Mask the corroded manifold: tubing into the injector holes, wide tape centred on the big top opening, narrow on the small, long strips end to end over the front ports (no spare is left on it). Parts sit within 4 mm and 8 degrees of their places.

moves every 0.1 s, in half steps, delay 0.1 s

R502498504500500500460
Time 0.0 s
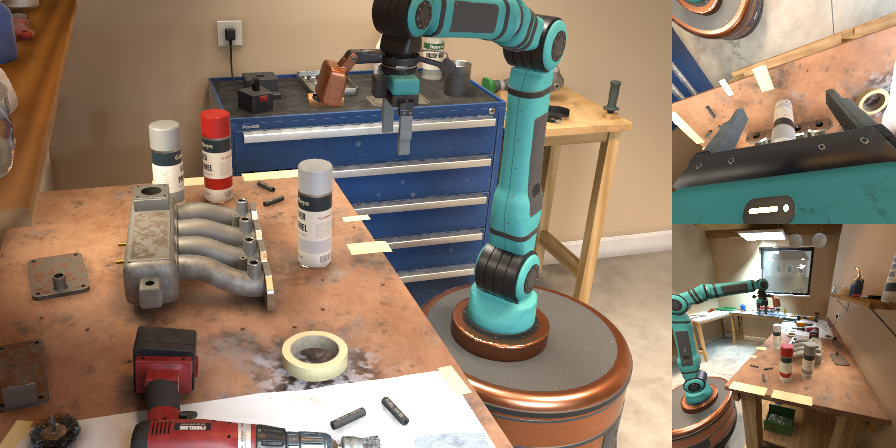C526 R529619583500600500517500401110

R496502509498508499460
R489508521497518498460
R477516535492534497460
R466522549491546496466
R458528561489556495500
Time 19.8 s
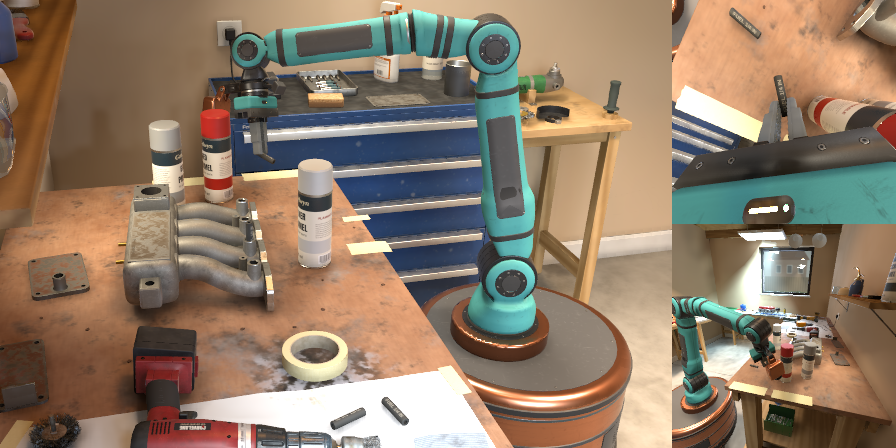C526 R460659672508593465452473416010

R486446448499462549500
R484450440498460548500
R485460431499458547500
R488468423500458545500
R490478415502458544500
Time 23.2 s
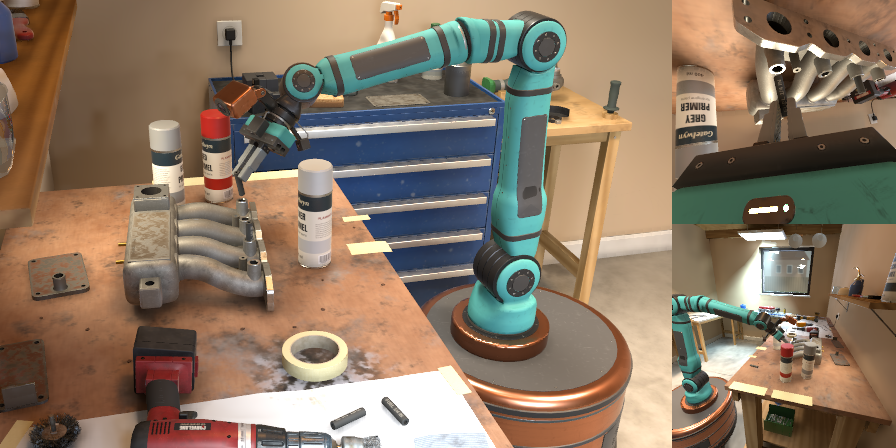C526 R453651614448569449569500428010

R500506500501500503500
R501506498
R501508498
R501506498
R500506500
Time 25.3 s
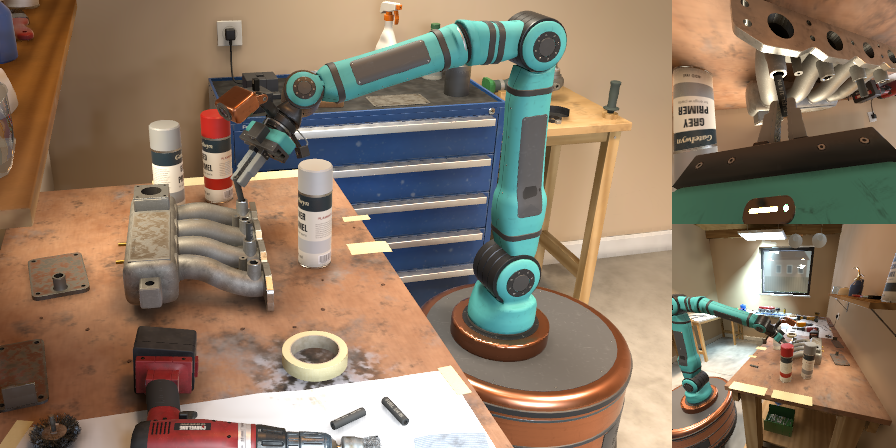C526 R453654614445566448569501428010

R506494502502500497500
R504500500
R501506498
R498504499
R498502499
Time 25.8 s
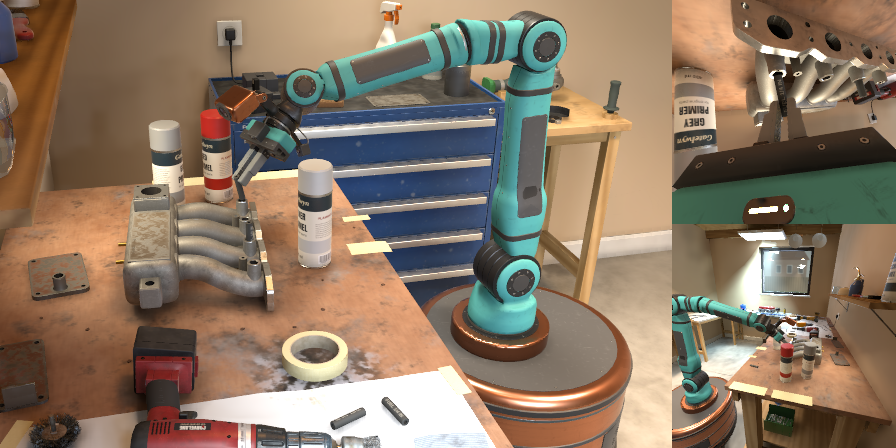C526 R453653614446567449569500428010

R500502500498500503500
R503504502494500506500
R507504504492500509500
R508502505488500511500
R508502505487500513500
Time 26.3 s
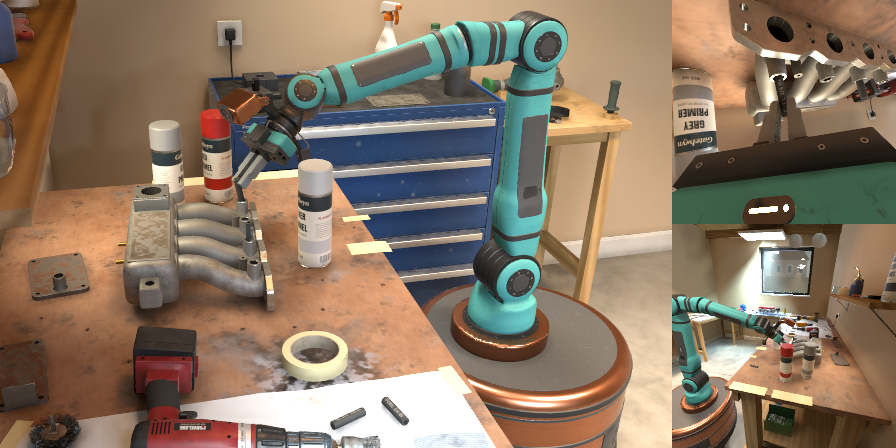C526 R453655614444563446569500428010

R507504507487500513500
R506504506490500512500
R506506506490500512500
R506506506492500509500
R504508505493502507500
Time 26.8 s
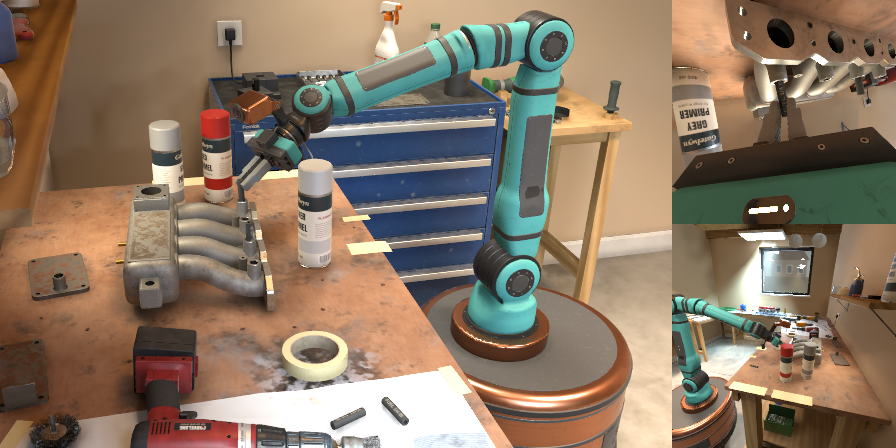C526 R454656615438552441569500428010

R502510504495502504500
R503512502
hold
hold
hold
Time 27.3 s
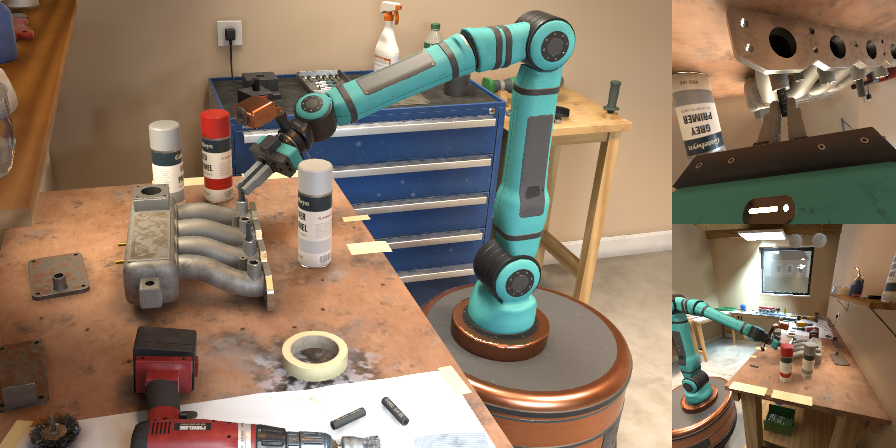C526 R455659615437549440569500427010

R502498501500498500518
hold
hold
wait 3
R503476499
R504456500502498501500
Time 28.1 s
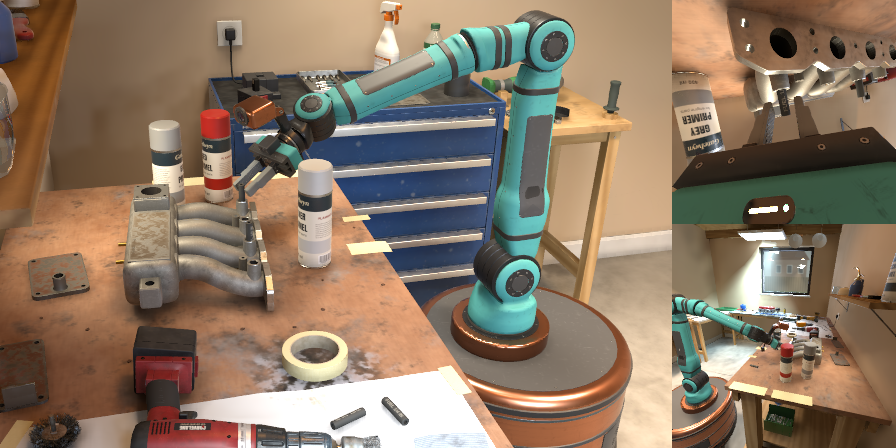C526 R455659615437549439569500428028

R513442506511492505500
R522448514520482510503
R531466522532472513500
R535482530540466516500
R539496535546462518500
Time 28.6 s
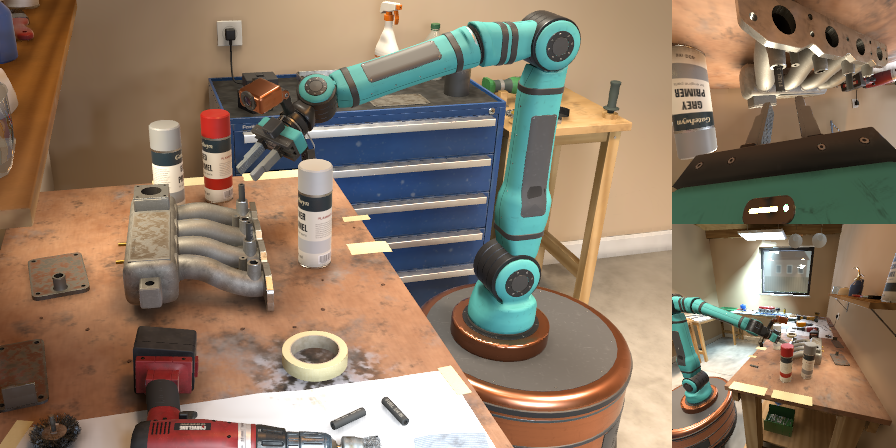C526 R458649617440552439575511435031

R541504536547460519500
R540508538549460520500
R539510539550460518500
R541510540550460518500
R541510540550458515500
